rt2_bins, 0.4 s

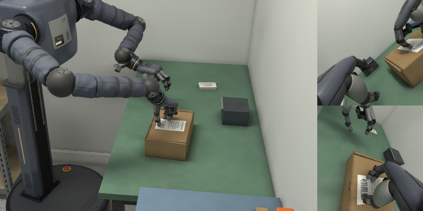R 588 -32 898, 1 2 -100, 22 97 2, 38, tips 15 21 124, 24 73 126, 6 73 125, -10 40 66, -21 39 60. L 496 156 923, 50 0 -87, -87 0 -50, 50, tips 15 -14 124, 24 -80 126, 7 -79 125, -10 -40 66, -21 -39 59. Base. Camera 1111 -1336 1785, -33 80 -50, 92 39 2

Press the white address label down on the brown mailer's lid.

0 126 128 118 128 128 128 154 128 128 128 128 128 128 128 128 128 128 128 128 128 128 128 128 128 128 128 128 128 121 128 128 128 128 128 128 128 128 128 128 128 128 128 128 128 128 128 128
